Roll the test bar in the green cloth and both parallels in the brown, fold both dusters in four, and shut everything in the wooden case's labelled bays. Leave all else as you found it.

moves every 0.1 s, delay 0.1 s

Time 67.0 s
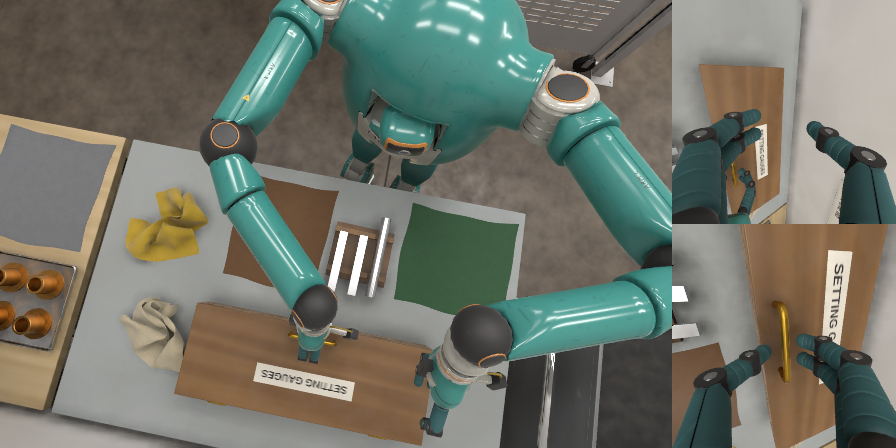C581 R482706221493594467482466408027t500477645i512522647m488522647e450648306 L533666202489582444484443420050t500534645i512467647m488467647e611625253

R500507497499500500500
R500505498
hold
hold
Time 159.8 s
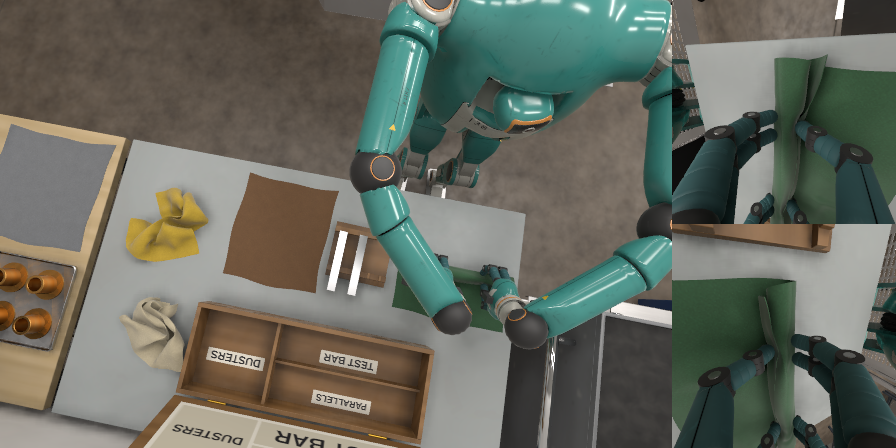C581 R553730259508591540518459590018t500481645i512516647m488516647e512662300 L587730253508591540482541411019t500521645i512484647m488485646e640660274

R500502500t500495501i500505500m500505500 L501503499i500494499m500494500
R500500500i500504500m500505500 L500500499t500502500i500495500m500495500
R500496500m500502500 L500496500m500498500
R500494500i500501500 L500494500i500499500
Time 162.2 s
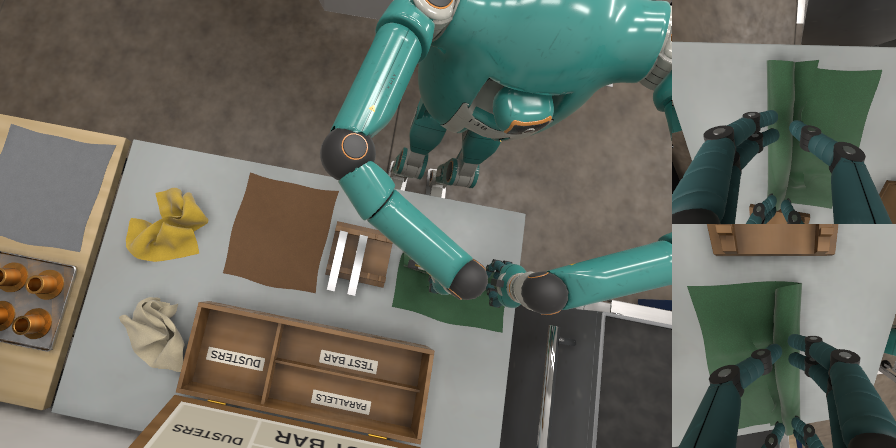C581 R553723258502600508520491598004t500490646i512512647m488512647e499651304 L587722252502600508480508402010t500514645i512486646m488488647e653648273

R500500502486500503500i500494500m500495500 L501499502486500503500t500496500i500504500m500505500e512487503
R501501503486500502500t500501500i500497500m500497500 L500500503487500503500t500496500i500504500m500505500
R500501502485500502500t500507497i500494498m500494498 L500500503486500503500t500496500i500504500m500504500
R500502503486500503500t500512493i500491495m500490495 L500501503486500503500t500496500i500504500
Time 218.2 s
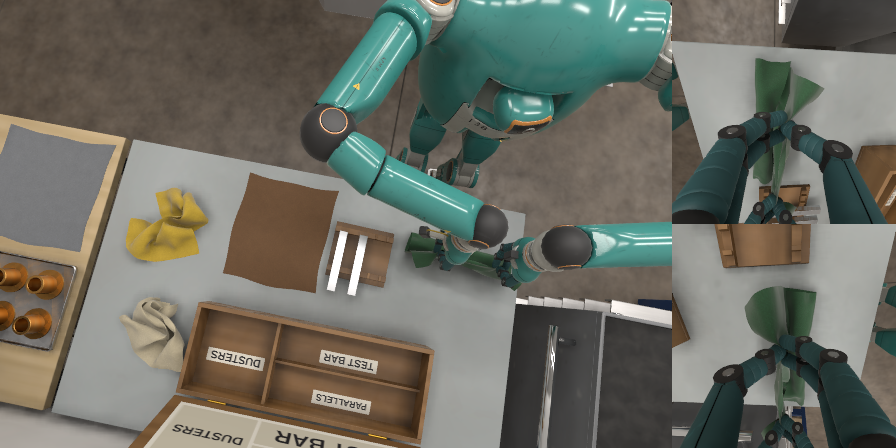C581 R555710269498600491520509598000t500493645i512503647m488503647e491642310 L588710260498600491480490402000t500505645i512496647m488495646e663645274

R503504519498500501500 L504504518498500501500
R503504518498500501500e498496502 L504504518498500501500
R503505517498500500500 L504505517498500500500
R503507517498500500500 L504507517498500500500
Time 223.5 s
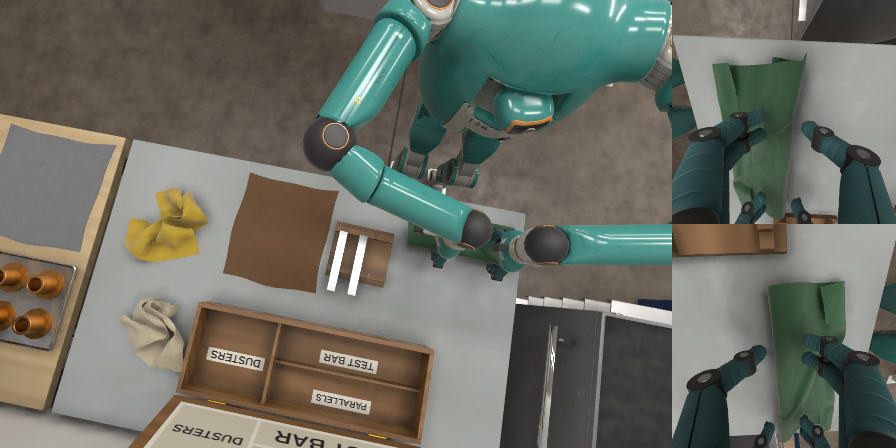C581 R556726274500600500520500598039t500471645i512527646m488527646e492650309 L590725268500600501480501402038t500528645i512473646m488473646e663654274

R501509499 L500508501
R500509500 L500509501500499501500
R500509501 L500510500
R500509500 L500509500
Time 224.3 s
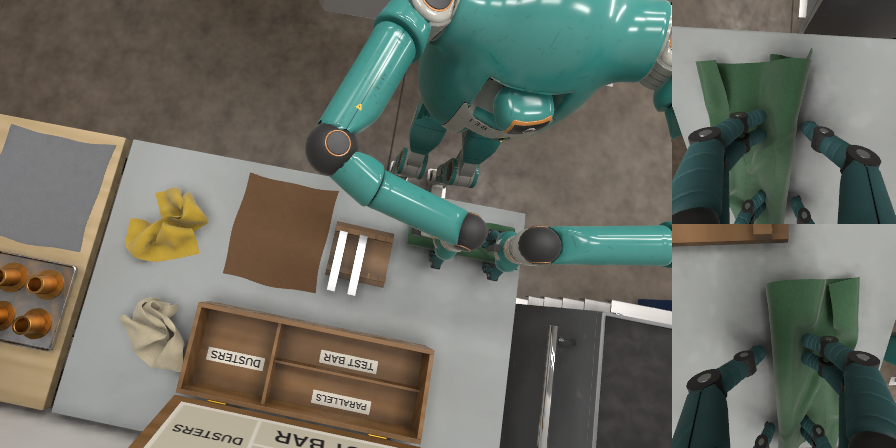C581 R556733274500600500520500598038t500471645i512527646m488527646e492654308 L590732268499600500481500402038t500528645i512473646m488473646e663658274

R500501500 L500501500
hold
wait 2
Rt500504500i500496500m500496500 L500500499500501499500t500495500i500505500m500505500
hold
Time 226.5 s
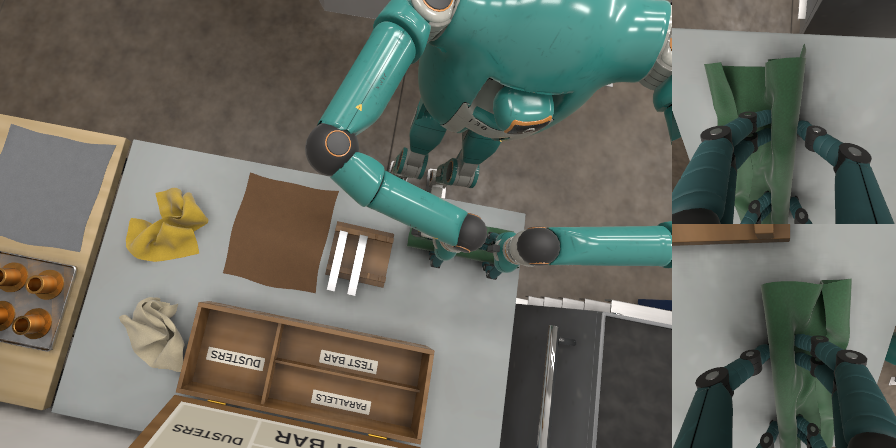C581 R556733273500600500520500598024t500477646i512518647m488518647e492654308 L590732267500600500480500402023t500521646i512482647m488482647e662658274

R498482494499500500500 L499482494e500486500
R498482493 L499482493
R498482491 L499481492
R498483490 L498482490
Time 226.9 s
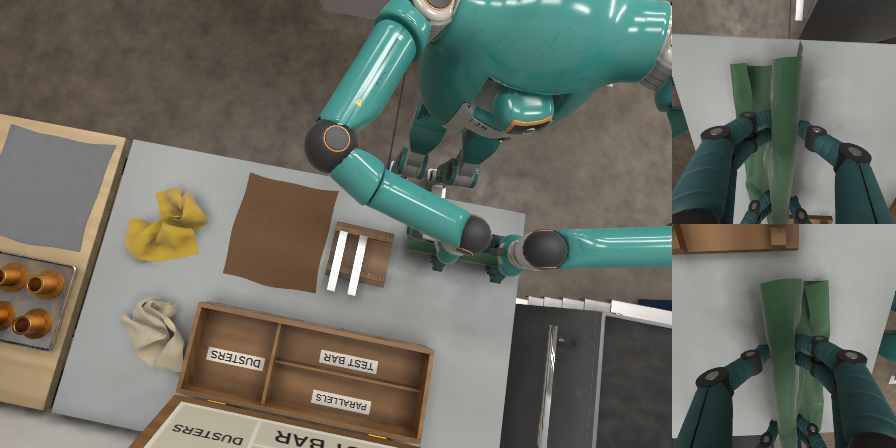C581 R556726271500600499520501598023t500478646i512518647m488518647e492651308 L589725265500600500480500402023t500521646i512482647m488482647e662653274

R498483491 L498483490
R497483491 L498484490
R498483490e503490499 L498484489
R498485489e504491499 L498485489
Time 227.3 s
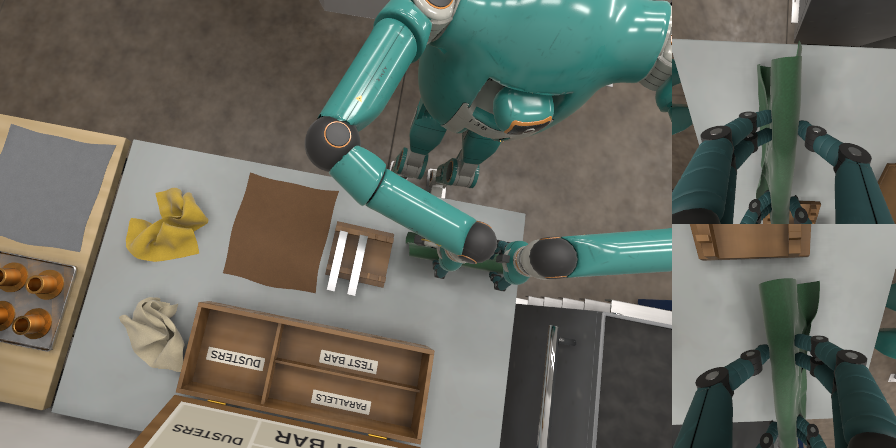C581 R555720267500600499520501598023t500478646i512518647m488518647e493648308 L588719261500600500480500402023t500521646i512482647m488482647e661650274

R498485489e504492499 L498485489
R498485489e503493499 L498485489
R497486489e504495498 L498487488
R497486488e504495498 L498487488
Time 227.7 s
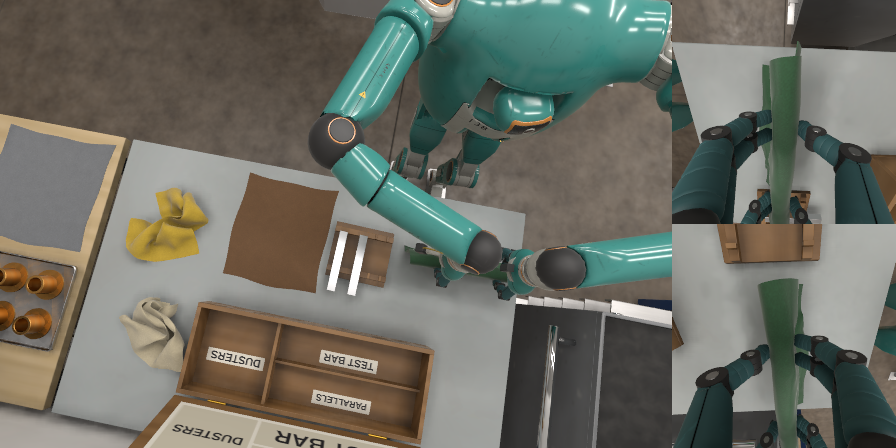C581 R554713262500600499520501598023t500478646i512518647m488518647e495644307 L587712256500600500480500402023t500521646i512482647m488482647e659647274

R497485487e505494498 L498485487
R498488487e506495498 L498487487
R498488488500500500500 L498488487
R498489490 L498490489
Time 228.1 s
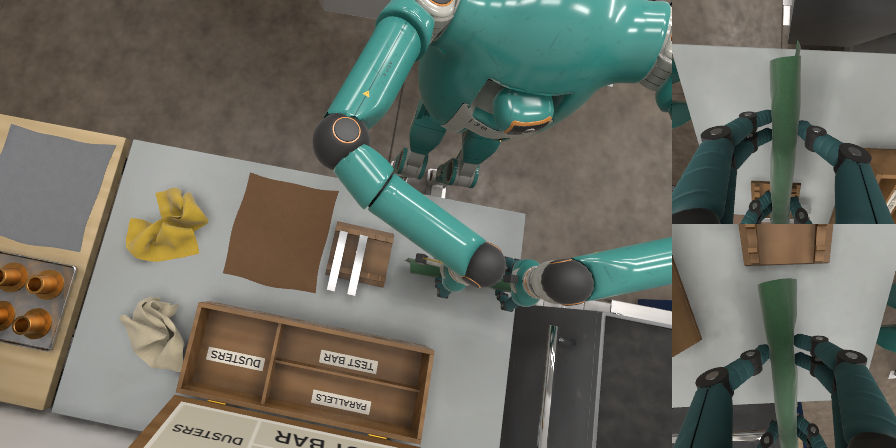C581 R553707256500600499520501598023t500478646i512518647m488518647e497643306 L586706250500600500480500402023t500521646i512482647m488482647e657645273

R498492492 L499493492
R499494494 L499494494
R499496497 L500496496
hold
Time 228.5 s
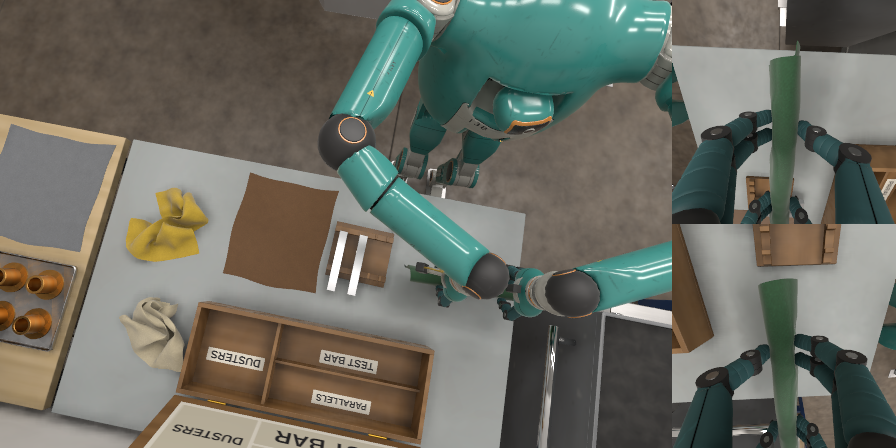C581 R552704252500600500520500598023t500478646i512518647m488518647e499641306 L585703246500600500480500402023t500521646i512482647m488482647e655644274

hold
hold
hold
hold
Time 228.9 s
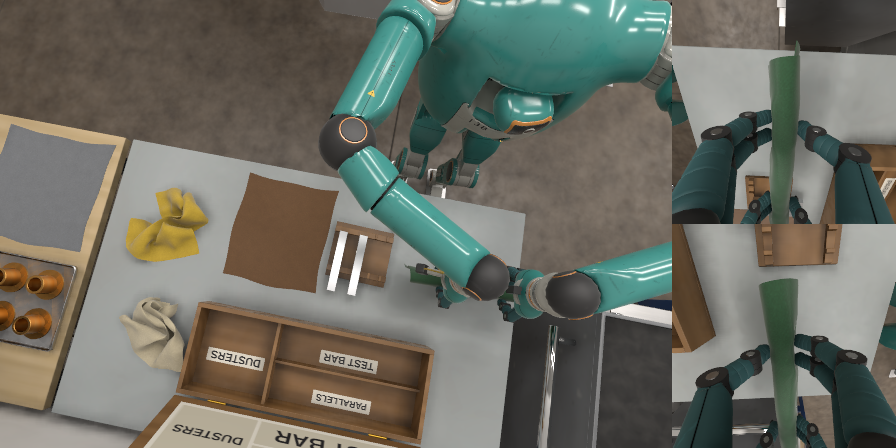C581 R552704252500600500520500598023t500478646i512518647m488518647e499641306 L585703246500600500480500402023t500521646i512482647m488481647e654644274

hold
hold
hold
hold
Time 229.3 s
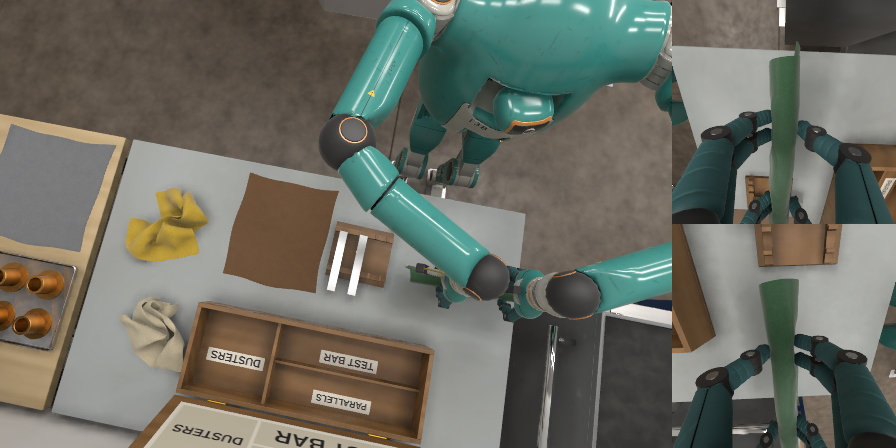C581 R552704252500600499520501598023t500478646i512518647m488518646e499641306 L585703246500600500480500402023t500521646i512482647m488481647e654644274

hold
hold
hold
hold
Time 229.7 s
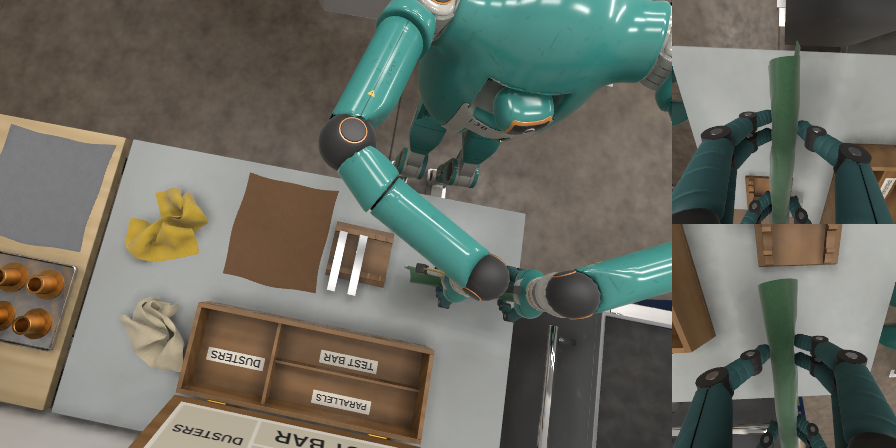C581 R552704252500600500520500598023t500478646i512518647m488518646e499641306 L585703246500600500480500402023t500521646i512481647m488481647e655644274

hold
hold
hold
hold
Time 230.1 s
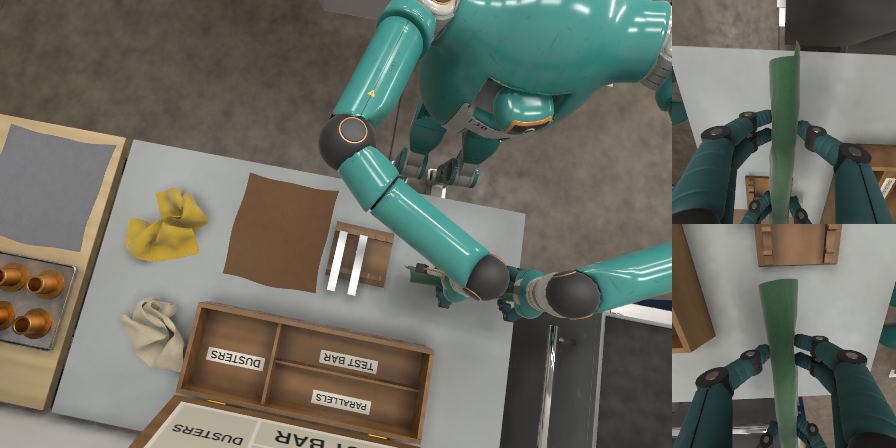C581 R552704252500600500520500598023t500478646i512518647m488518646e499641306 L585703246500600500480500402023t500521646i512481647m488481647e655644274

R499499497 L500499497
R498500493 L499500493
R498501489 L498501489
R497502487 L498503487499499500500
R497503487 L498503486
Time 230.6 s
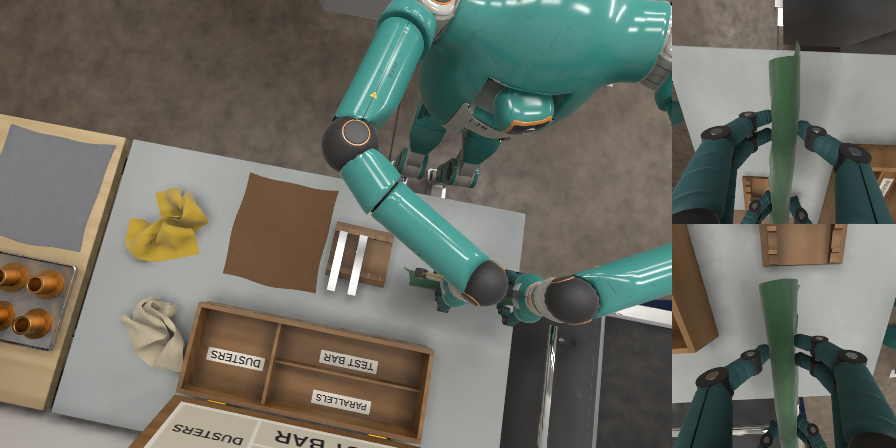C581 R551704249500600500520500598023t500478646i512518647m488518646e500642305 L585703243500600500480500402023t500521646i512481647m488481647e653644273

R497504488 L498504487
R497506487 L498507487
R498508488 L498509488
R498510491 L499510491
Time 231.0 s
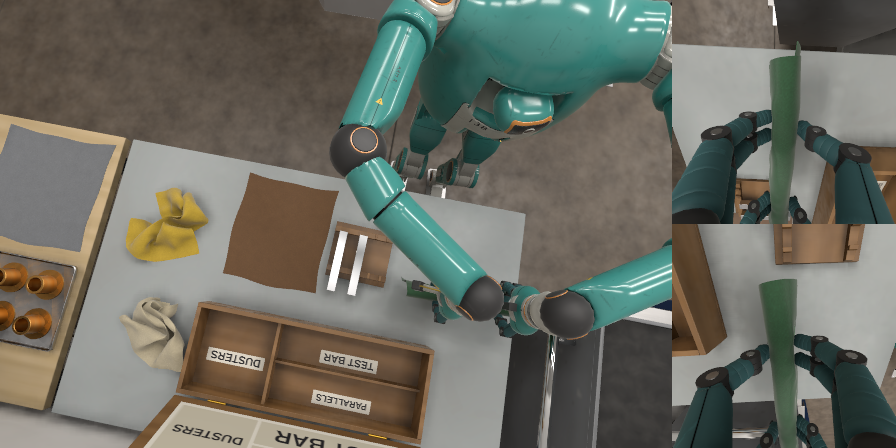C581 R550707244500600500520500598023t500478646i512518647m488518646e504645303 L584706237500600500481500402023t500521646i512481647m488481647e649646273

R499510495 L500510495
R500510503500500500500 L501510502
R501509510 L502509509
R502506513e492498503 L502507513
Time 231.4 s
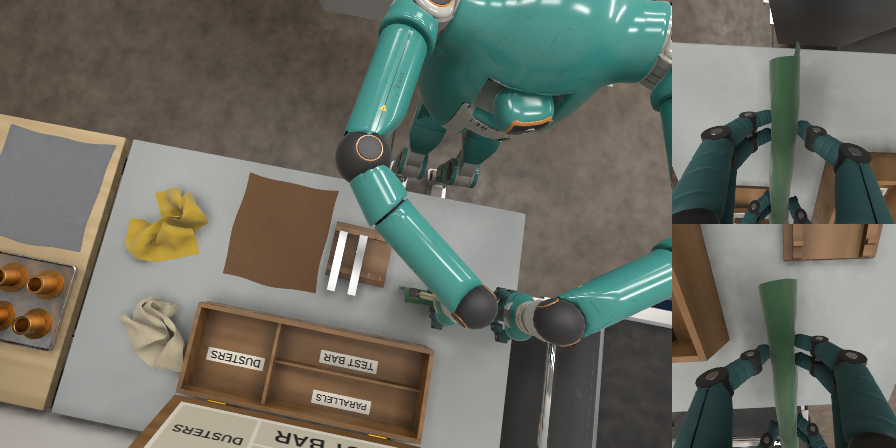C581 R550711241500600500520500598023t500478646i512518647m488518646e505648302 L583711235500600500481500402023t500521646i512481647m488481647e648649273

R502505514e492497503 L503505514
R503504514e492499503 L503504514
R503504515e492500503 L503504515
R502504515e493500503 L503505514
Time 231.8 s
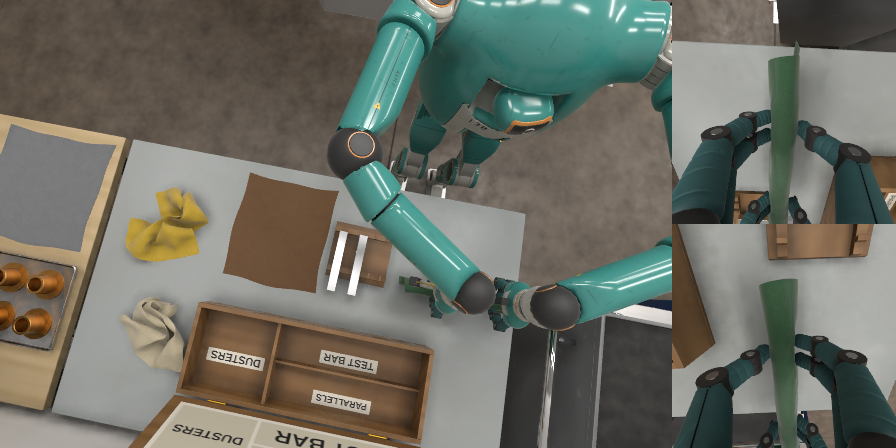C581 R551715247500600500520500598023t500478646i512518647m488518646e502648303 L584714241500600499481499402023t500521646i512481647m488481647e652650273

R502505514 L503505513
R502506513 L503506513
R502508513 L503508513i500523490
R502507512 L503508512
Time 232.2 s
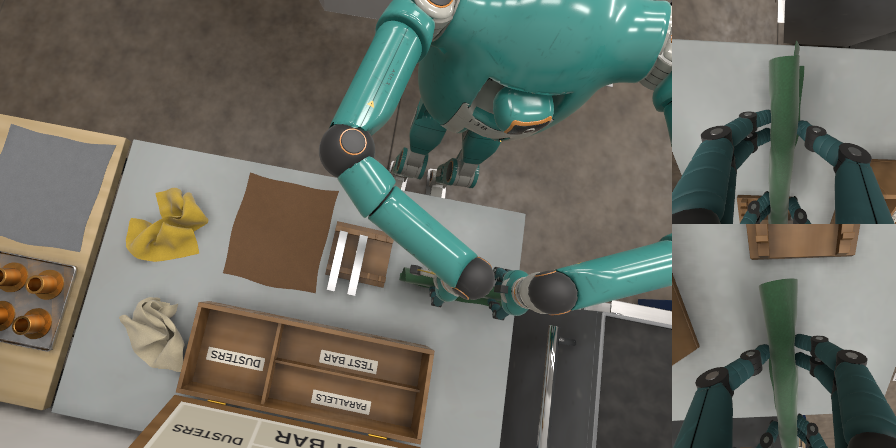C581 R552717253500600500520500598023t500478646i512518647m488518646e498648305 L585717247500600499481499402023t500521646i512481647m488481647e655651273

R502507512 L502508512
R502508512 L502508512
R502509512 L503508512
R503508512 L503508512
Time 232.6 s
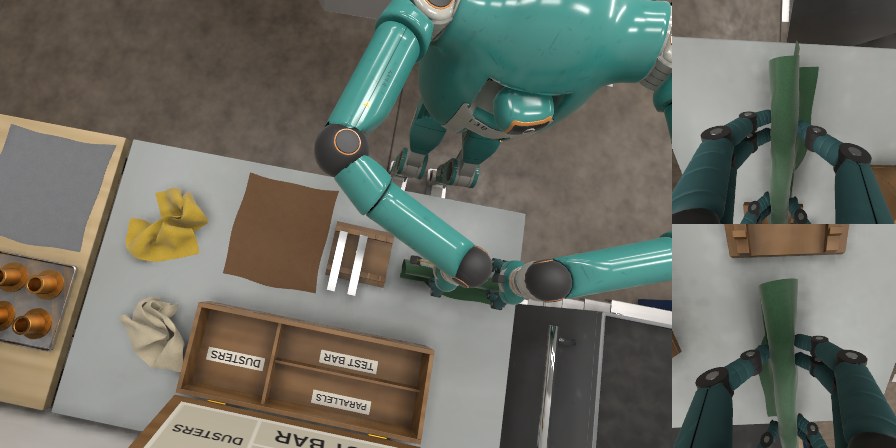C581 R553721257500600500520500598023t500478646i512518647m488518646e496650306 L586721251500600499481499402023t500521646i512481647m488481647e657652273

R502508512 L503508512
R502508512 L502508512
R502508512 L502509511
R502508512 L502509511501500500500
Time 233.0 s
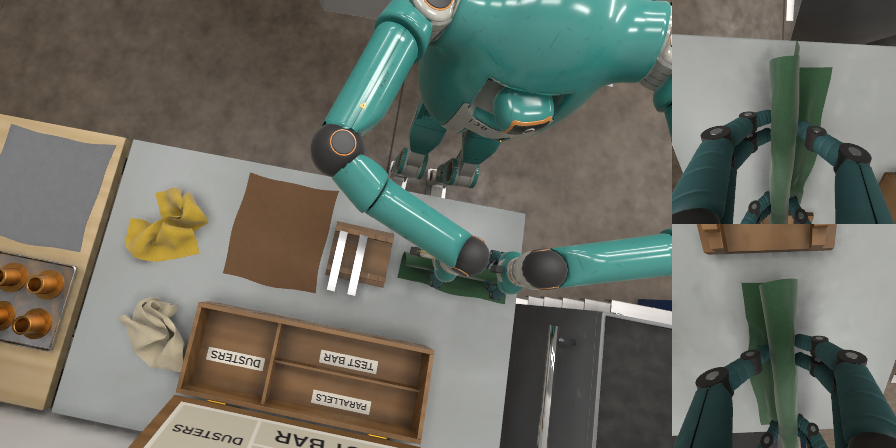C581 R554725262500600500520500598023t500478646i512518647m488518646e495652307 L587724256500600499481499402023t500521646i512481647m488481647e659654273

R502508512e498501501 L502508511
R502507510e499500501 L502506511
R502505508e499501501 L502505509
R501503507e499501500 L502504507
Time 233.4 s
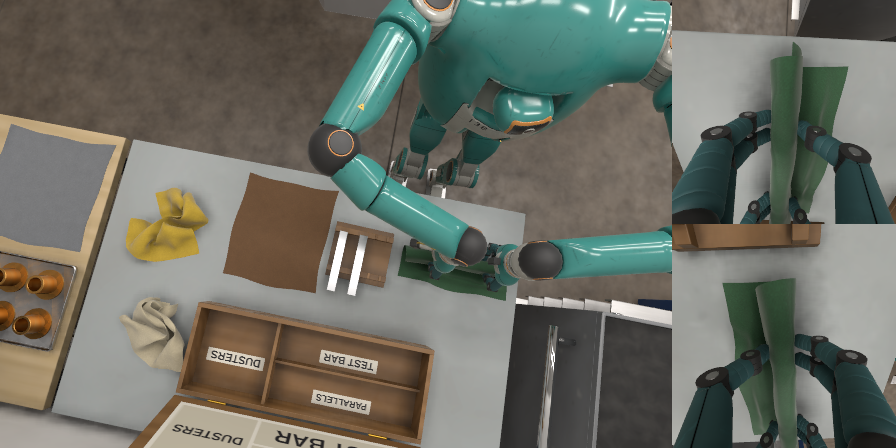C581 R555730267500600500520500598023t500478646i512518647m488517646e494653307 L588729261500600500481500402023t500521646i512481647m488481647e660656273

R501502505 L501503505
hold
R500498501
hold
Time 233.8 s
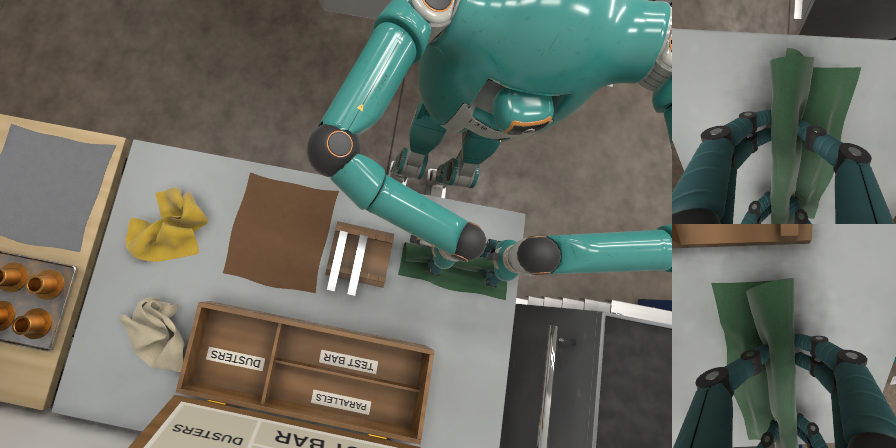C581 R555731269500600500520500598023t500478646i512517646m488517646e493653307 L589731263500600500481500402023t500521646i512481647m488481647e661657273

hold
hold
hold
R500499501 L500499501
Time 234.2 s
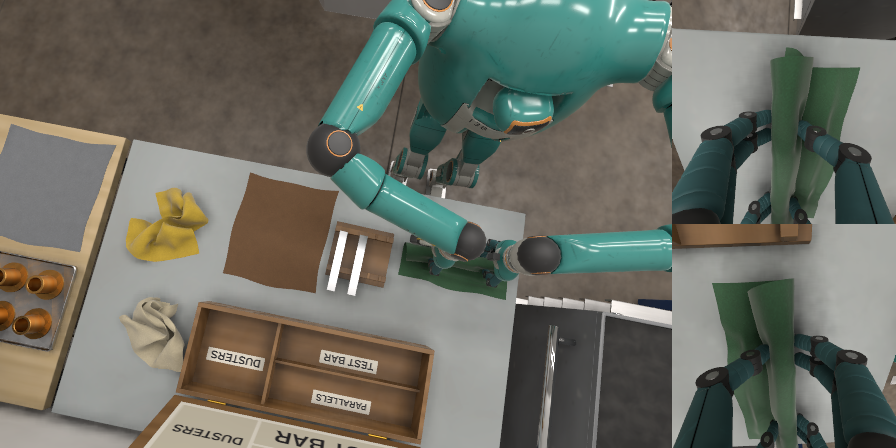C581 R555731269500600500520500598023t500478646i512517646m488517646e493653307 L589731263500600500481500402023t500521646i512481647m488481647e661657273

R500500501501499500500
R500501502 L501500502
hold
R501500501 L501500501
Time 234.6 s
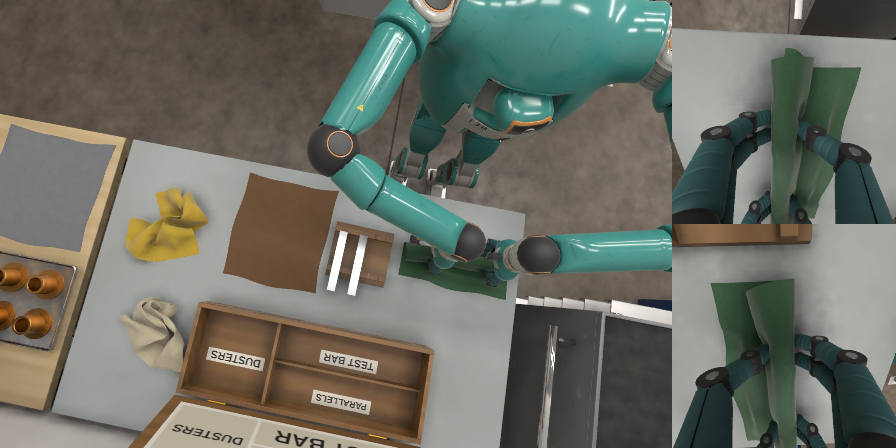C581 R555732269500600501519499598023t500478646i512517646m488517646e493654307 L589731263500600500481500402023t500521646i512481647m488481647e661657273

R500500501 L500500500
R500501501 L500500500
L500500500
R500500501
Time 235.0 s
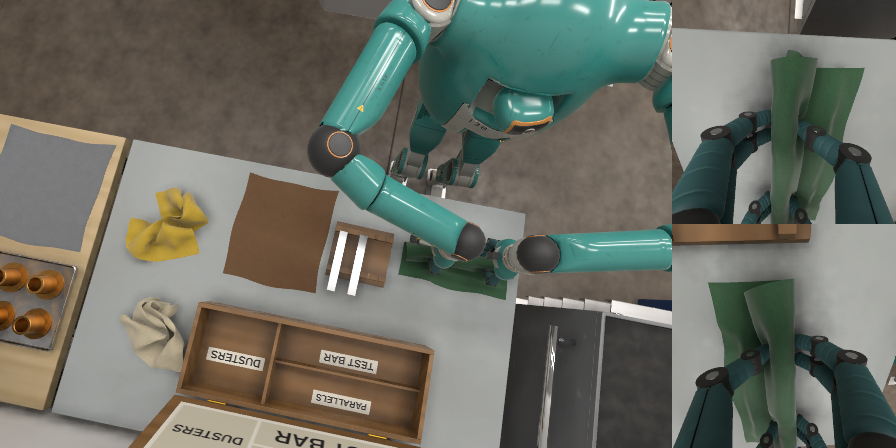C581 R555732270500600501519499598023t500478646i512517646m488517646e493654307 L589731264500600500481500402023t500521646i512481647m488481647e661657273

hold
R500499500 L500499500
hold
hold
hold
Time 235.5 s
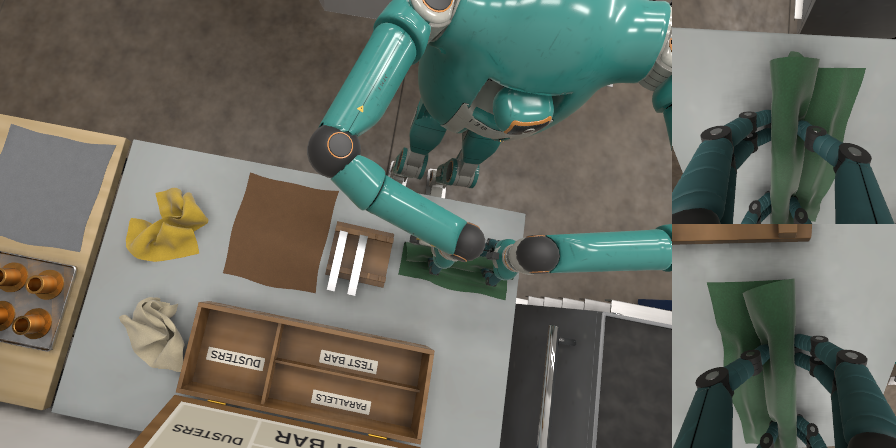C581 R555733270500600501519499598022t500478646i512517646m488517646e493654307 L589732263500600500481500402023t500521646i512481647m488481647e661658273

hold
hold
hold
hold
Rt500529486
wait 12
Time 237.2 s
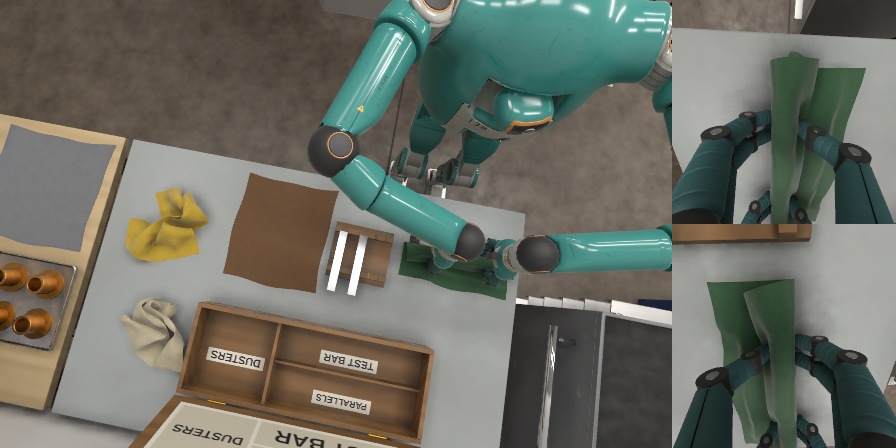C581 R555733270500600501519499598022t500478646i512517646m488517646e493654307 L589732264500600500481500402023t500521646i512481647m488481647e661658273

hold
hold
hold
hold
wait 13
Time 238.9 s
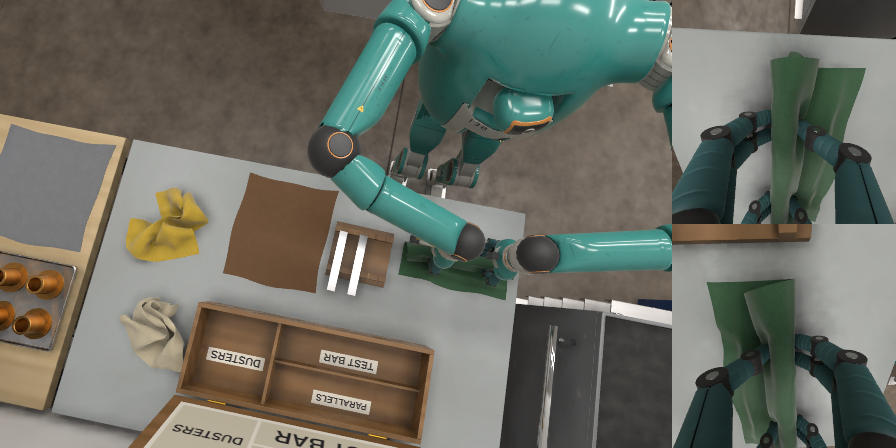C581 R555733270500600501519499598022t500478646i512517646m488517646e493654307 L589732264500600500481500402023t500521646i512481647m488481647e661658273

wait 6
L500500500
R500501500499501500500t500523490i500484494m500485494 L500501500500500501500t500477490i500517493m500518493
Rt500510496i500496498m500496498 L500501500t500491496i500506497m500506497
Rt500499499i500505500m500505500 Lt500502499i500497499m500497499
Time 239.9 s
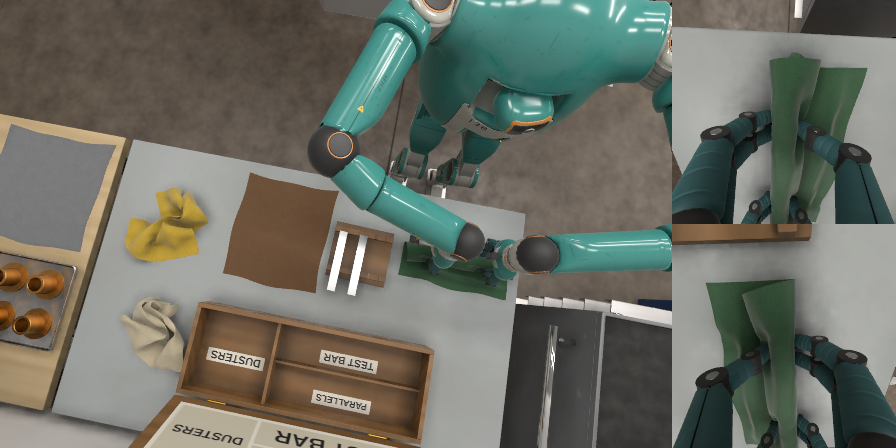C581 R555733270500600500520500598023t500478646i512518646m488518646e493654307 L589732263500600500481500402023t500521646i512481647m488481647e661658273

Rt500497500i500506500m500506500 Lt500504500i500495499m500495499
Ri500505500m500505500 Lt500504500i500495500
R500499500t500497500i500503500m500503500 L500499501i500497500m500497500
R500498500t500499500i500501500m500501500 L500498500t500501500i500499500
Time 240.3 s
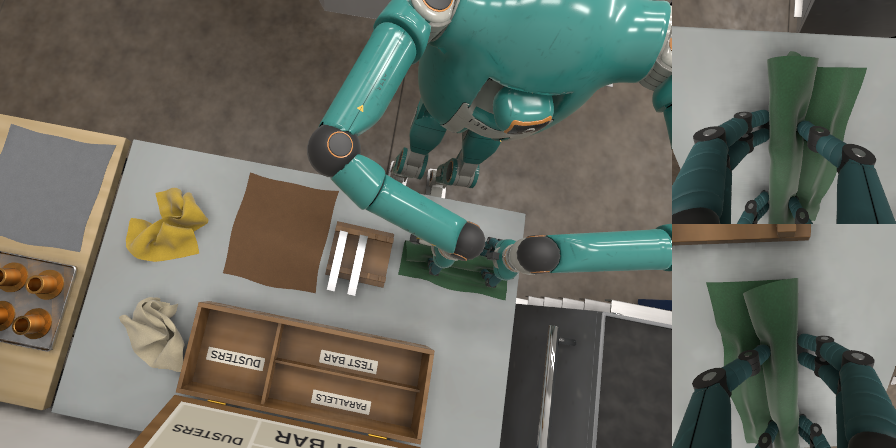C581 R555733270500600500520500598031t500476646i512524647m488524647e493654307 L589732263499600500481500402031t500524645i512476646m488477646e661658273

R500495500 L500495500
R500492500i500499500 L500492500
R500489501498500501500 L500489501498500500500
R500487501495500501500 L500487501496500501500
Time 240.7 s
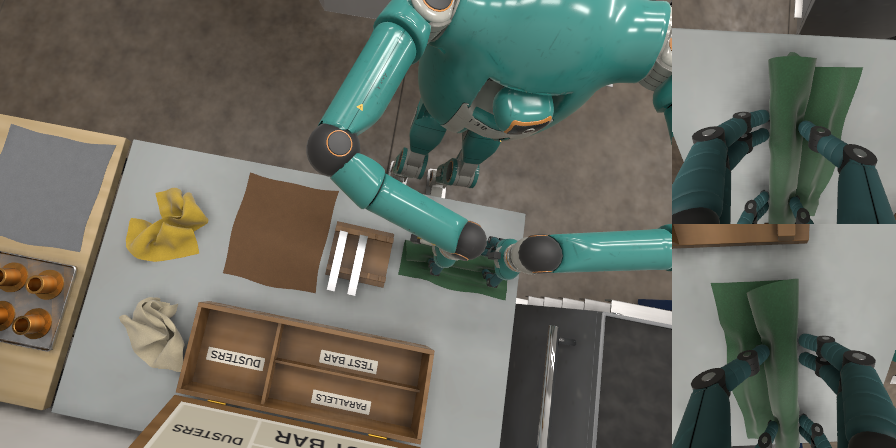C581 R555730269500600500520500598032t500475645i512524647m488524646e493653307 L589730264499600500481499402032t500525645i512476646m488476646e661657273

R500486501491500502500 L500487501492501502500
R500488502489500502500 L500488502489500502500
R500493501493500501500 L500492502492500501500e503490501
Le501494501
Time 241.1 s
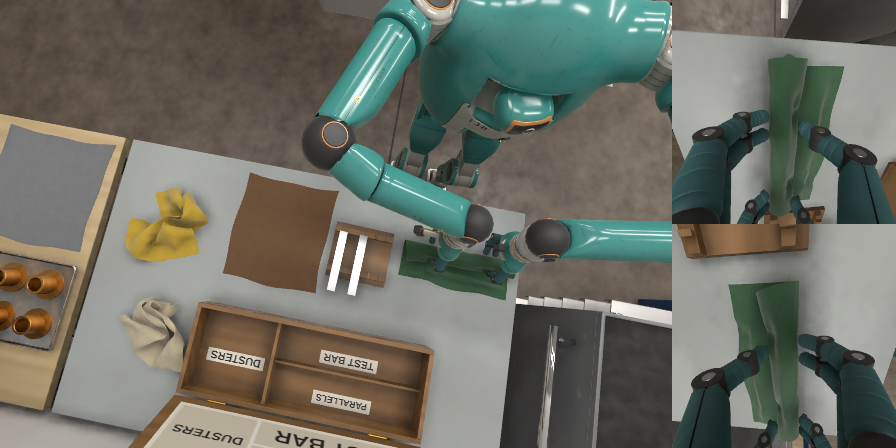C581 R556725270498599487520513597031t500475645i512523647m488524646e491649309 L589724264497599487481487403032t500525645i512476646m488476646e663653274

L500500499
hold
hold
hold
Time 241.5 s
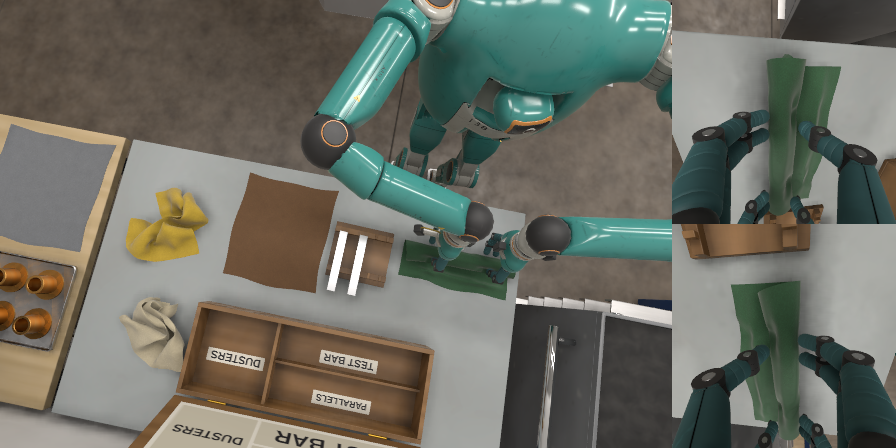C581 R555725270498599487520514597031t500475645i512523647m488524646e491649309 L589724264497599486480486403032t500525645i512476646m488476646e663652274

R500499500498500501500t500505500i500495500m500495500 L500499500499500500500t500495500i500504500m500504500
R500498500496500501500 L500498500497500501500
R500497501495500501500t500505500i500495500m500495500 L501497500495500501500i500504500m500504500
R500497501493500502500t500505500i500495500m500495500 L501497501493500501500t500495500i500504500m500504500
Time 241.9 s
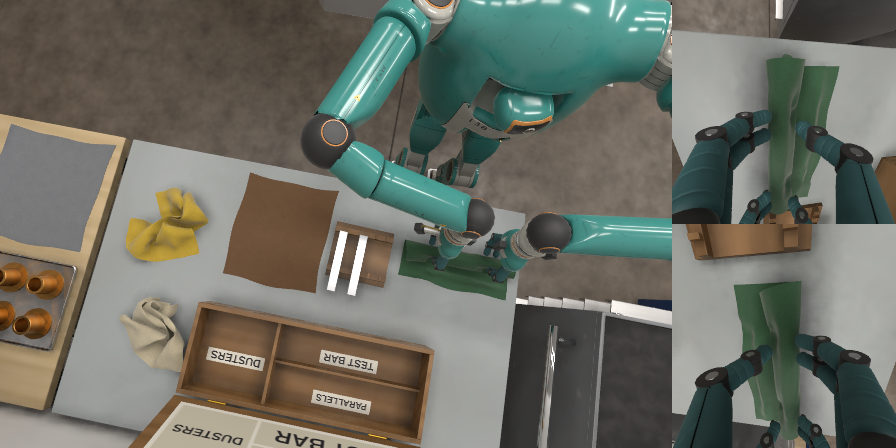C581 R555725270497598483519517597024t500479645i512519647m488520647e491648309 L589724264496599483481483403025t500521645i512479646m488479646e664651274

R500498501493500502500t500505500i500495500m500495500 L500498501493500501500i500504500m500504500
R500499500493500502500t500505500i500495500m500495500 L500498501493500501500t500495500i500504500m500504500
R500499500493500502500t500505500i500495500m500495500 L500499501493500502500t500495500i500504500m500504500
R500500500492500501500t500505500i500495500m500495500 L500500501493500502500t500496500i500504500m500504500
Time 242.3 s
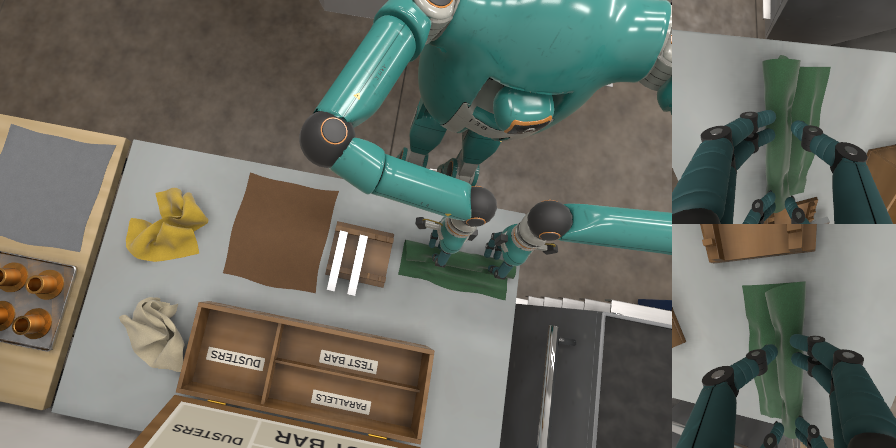C581 R555724270494596473519528594012t500485645i512514647m488515647e491647309 L589723264495596473481473406015t500516645i512483646m488483646e664651274

R500501500492500501500t500505500i500495500m500495500 L500501500493500501500t500495500i500504500m500504500
R500502500493500501500t500505500i500495500m500495500 L500502500492500501500t500496500i500505500m500504500
R500503500493500502500t500505500i500495500m500495500e502499498 L500503500492500501500t500496500i500505500m500504500
R500504499493500502500t500505500i500495500m500495500 L500504500493500502500t500495500i500505500m500504500
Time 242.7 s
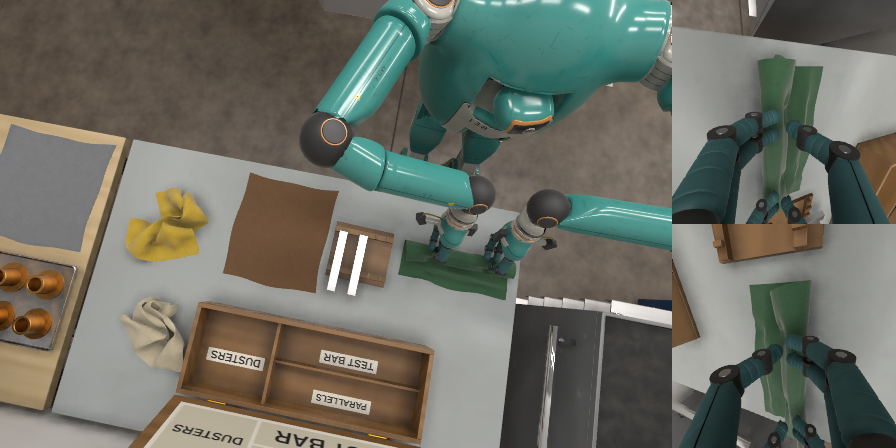C581 R555724269492592462518539590001t500491645i512508647m488509647e490648310 L589724264493592462482462409005t500510645i512488646m488488646e665651274

R500504499493500501500t500503499i500497499m500498499 L500504499493500502500i500505500m500504500e498502499
R500504500493500501500t500511495i500491496m500491496 L500504500493500501500t500497500i500505500m500504500e497501500
R500504501495500501500t500519489i500485492m500485492 L499504500t500498500i500504500m500505500e497502500
R500503500t500520488i500484492m500484492 L500503500498500500500t500498499i500502499m500501499
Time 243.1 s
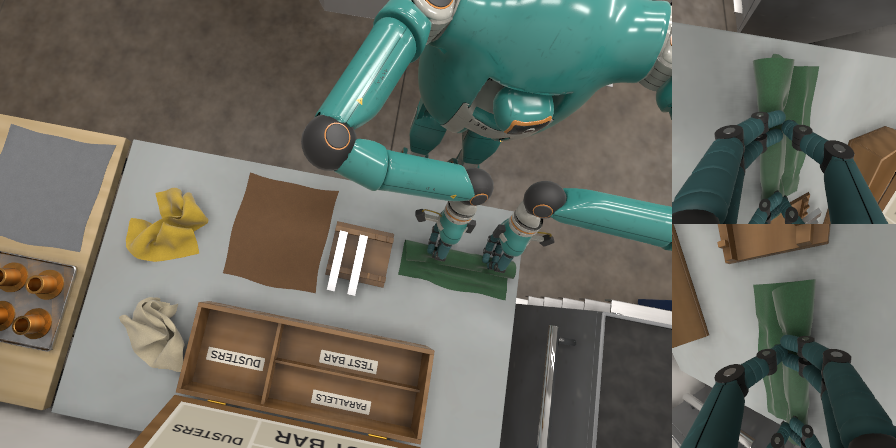C581 R555726269490588453517548586000t500496644i512504646m488504645e491649309 L589725263491588453483452414000t500506645i512494647m488492646e664653274

R500504500t500512493i500489495m500490495 L501504500t500489495i500508496m500507497
R500502500t500505498i500495498m500496499 L500502500t500481489i500514492m500513493
R500501500t500498501i500501501m500501501 Lt500476485i500519490m500518491
hold
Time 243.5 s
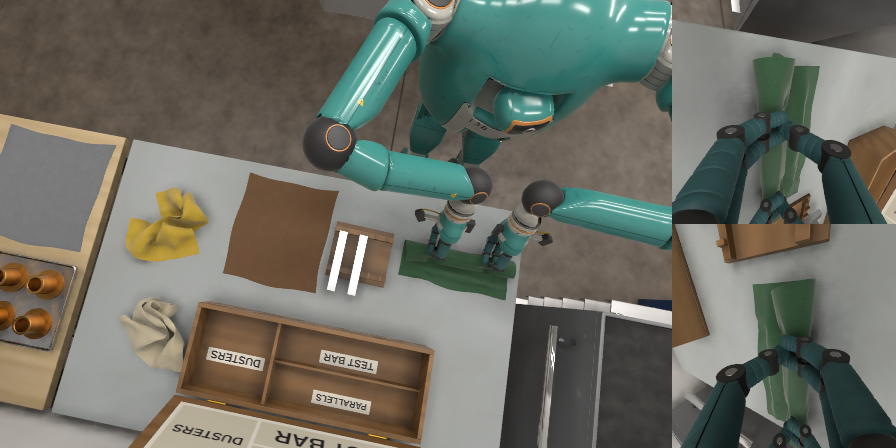C581 R555727269490587452517549586000t500497644i512503646m488503645e492650309 L589726263491588453483452414000t500501643i512497645m488496645e663653274

Rt500504498i500497499m500497499 Lt500480487i500517491
Rt500514492i500489494m500490495
Rt500522486i500482490m500482491 Lt500483490i500514493m500513494
R500502499t500522486i500482490m500483490 L500503500500500501500t500490494i500509496m500508496
R500504499500500499500t500520487m500484491 L500505500t500496497i500504498m500503498
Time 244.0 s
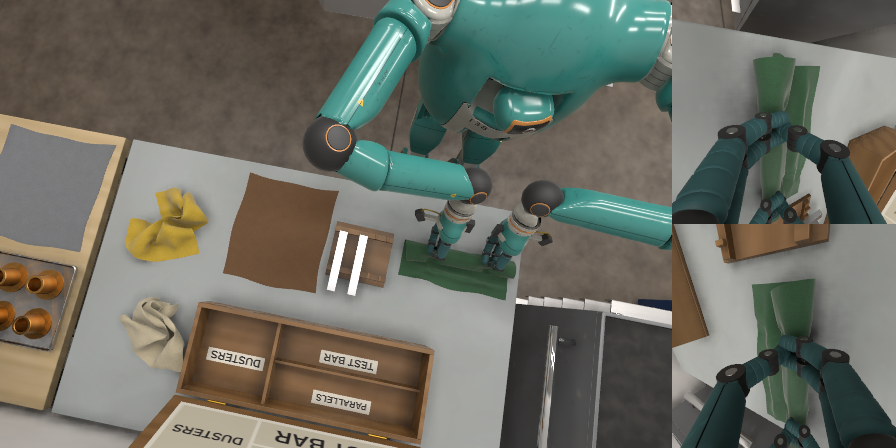C581 R555727269490587452517549586000t500498643i512503645m488503645e492650309 L589726263491588453483452414000t500500643i512498645m488497645e663653274

R500505499t500519488 L500506500t500495497i500505498
R500505500 L500505500t500485491i500512494m500510495
Lt500478486i500516491m500515492
hold
